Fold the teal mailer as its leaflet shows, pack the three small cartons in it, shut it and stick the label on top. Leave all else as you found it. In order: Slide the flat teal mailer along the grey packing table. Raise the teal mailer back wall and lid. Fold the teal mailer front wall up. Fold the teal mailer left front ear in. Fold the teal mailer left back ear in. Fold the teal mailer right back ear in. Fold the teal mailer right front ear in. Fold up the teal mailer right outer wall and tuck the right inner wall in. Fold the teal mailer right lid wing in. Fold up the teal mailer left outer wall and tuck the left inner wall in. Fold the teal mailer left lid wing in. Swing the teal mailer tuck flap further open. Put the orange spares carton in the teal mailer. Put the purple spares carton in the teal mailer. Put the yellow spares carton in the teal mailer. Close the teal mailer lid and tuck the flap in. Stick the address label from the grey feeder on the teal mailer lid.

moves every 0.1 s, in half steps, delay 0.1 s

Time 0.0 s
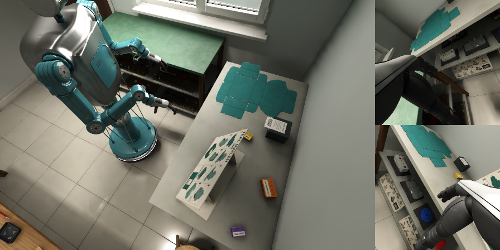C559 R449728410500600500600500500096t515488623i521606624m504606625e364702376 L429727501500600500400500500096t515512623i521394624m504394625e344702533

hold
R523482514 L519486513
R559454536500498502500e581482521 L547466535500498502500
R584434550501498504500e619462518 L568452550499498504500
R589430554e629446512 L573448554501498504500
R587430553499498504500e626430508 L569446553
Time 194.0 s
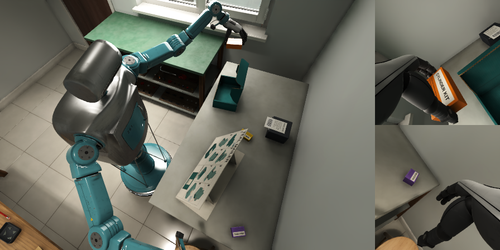C559 R508726232500600501600500491085t515496624i521597625m504597625e413691251 L553676498515599497403515521087t514506625i521404625m504403626e469668483

B507478549
B506480543
B505483538
B504486532
Lt501491502 B503489525
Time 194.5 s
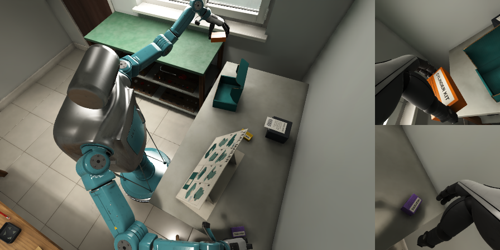C559 R533726244500600500600500508085t515496624i521597625m504597625e438691247 L531676514515599500401515504087t514506625i521404625m504403626e450668485

B502492518
B501495511
B501498505
hold
hold
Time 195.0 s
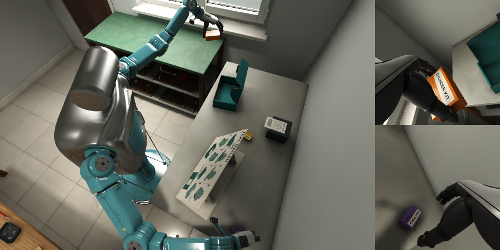C559 R540726249500600500599500513085t515496624i521597625m504597625e446691246 L524676518515599501401515499088t515506625i521404625m504403626e443668485

hold
hold
R508528510t500502500i500498500 L497514462500504500500
R517556523t500507501i500495501m500498500 L495528424500506500500
R518570525t500502500i500498500 L494536410500508500500
R515568520498500500500m500498500 L492534409500508500500
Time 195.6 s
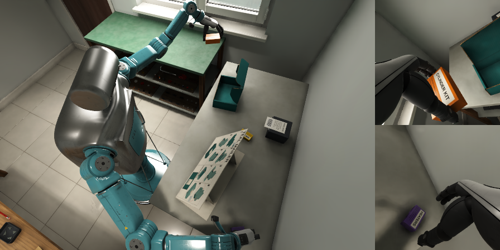C559 R542732251500600501599500513082t515499624i521595625m504597625e448693248 L524679511515599501401515501088t515506625i521404625m504403626e441675486

R507570512 L492534409498508501500
R501570502 L492534409498508501500
R500556500 L493536407498508500500
R500538500t500503500i500496500m500497500 L492536409500508500500
R500520500t500509500i500490500m500492500 L494534412500508502500
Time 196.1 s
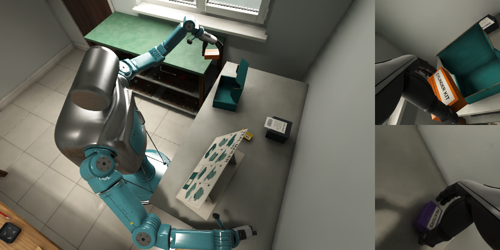C559 R544749254500600500599500513081t515499624i521594625m504595625e449699254 L522688486515599500401515508088t515506625i521404625m504403626e435688485

Rt500513500i500487500m500488500 L494534410498510501500
Rt500511500i500494500m500489500 L494534410498510500500
Rt500504500i500495500m500495500 L492534409500508500500
Ri500498500m500501500 L492534411500508502500
Rt500504500i500495500m500500499 L494534410498508501500
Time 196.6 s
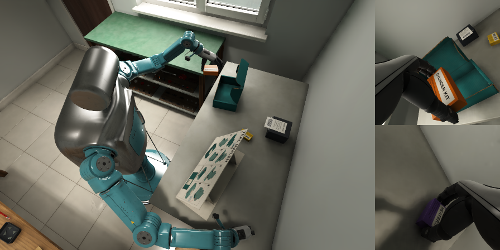C559 R544752254500600500599500513058t515510624i521583625m504583625e449700255 L520698462515599499402515515088t515506625i521404625m504403626e434697480

Rt500509500i500494500m500498500 L492534411498508500500
R500498500t500510500i500493500m500497500 L490532411500508500500
R500488500t501511499i500492499m500496500 L484530411500508500500
R500470500i500491499 L475526411500510500500
R496430499 L471524412500510502500
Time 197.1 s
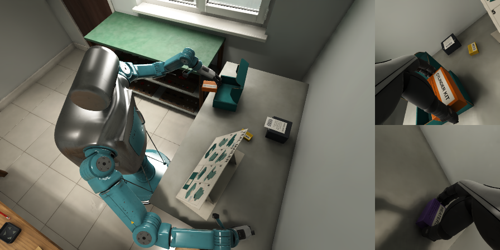C559 R544751254500600500599500513056t515511625i521582625m504582625e449700254 L517707438514599497404515522088t515506625i521404625m504403626e436705473

R492394498t501511499 L471524412500508502500
R486378497 L471526410498508500500
R480376497 L471526410498510500500
R476376498 L473524413500510500500
R476378498 L473524413500510500500
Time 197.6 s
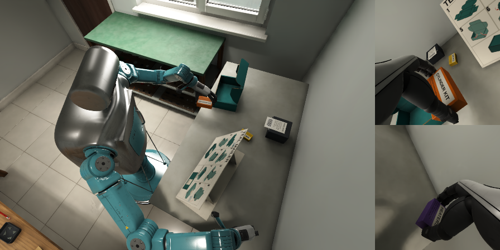C559 R541725253500600500599500513055t515511624i521581625m504582625e447692248 L509714414514599496406514530088t515506625i521404625m504403626e438712464

R471380501501500496500 L473524411500508502500
R462382505502500492500 L471524410500508502500
R451386512503500488500e471464468 L471522410500510500500
R446390519504500484500 L471524412500510500500
R441392520503500482500 L473526413500508500500
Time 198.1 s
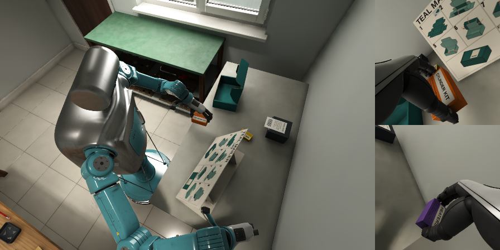C559 R532693255506600500599494513055t515511624i521581625m504582625e444681240 L502720390513599495409514538088t515506625i521404625m504403626e441718451

R446400519503500482500 L474524417498508500500
R466438512 L482514448
R488478505
hold
hold
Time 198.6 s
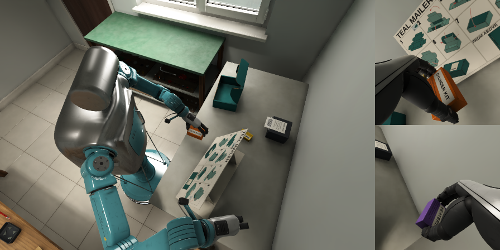C559 R522673258517598502598483513055t515511624i521581625m504582625e438675235 L497725374513599494411514543088t515506625i521404625m504403626e442722441

hold
hold
L500500500 B501502500
Li500509502 B502507499
B505515498
B508523497
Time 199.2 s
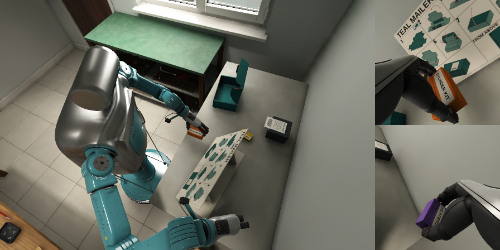C559 R522673259517599502598483513055t515511624i521581625m504582625e438676237 L497725375513599494411514543088t515506625i521404625m504403626e442722442

B510530496
B512537496
B515544495
B517549494
B518554493
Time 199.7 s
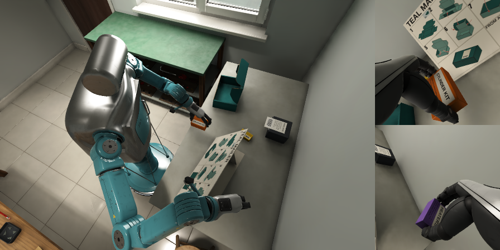C559 R526673275517599502598483511055t515511624i521581625m504582625e442676254 L502725391513599493411514544088t515506625i521404626m504403626e449722460

B519558493
B520561493
B521563493
B522564492
B523565492
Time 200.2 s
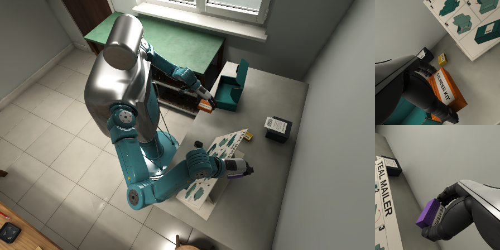C559 R533673305517599501598483508055t515511624i521581625m504582625e448676286 L513725421512599493413514547088t515506625i521404626m504403626e461722491

B522565492
B521563492
B521561492
B520558493
R500500500 B518554494
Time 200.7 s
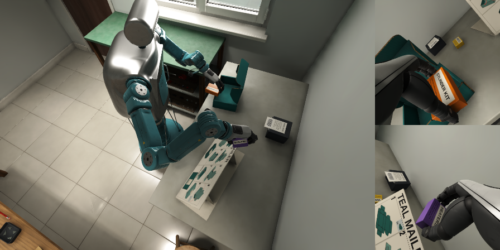C559 R542673337517599501598483505055t515511624i521581625m504582625e457676320 L526725453512599492414514549088t515506625i521404626m504403626e476722525

B516549494
L499498498 B515543494
Rt502511499 L499498498502500500500 B513537495
B510531497
B508524498
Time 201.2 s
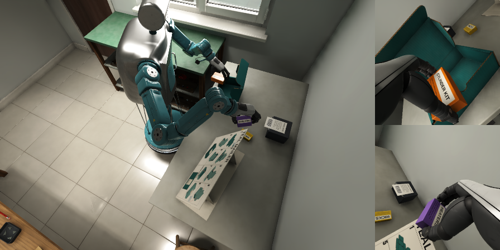C559 R550673360517599500598483503055t515511624i521581625m504582625e464675345 L536725477512599493415514551088t515506625i521404626m504403626e488721549

B505516498
B503508499
hold
hold
hold
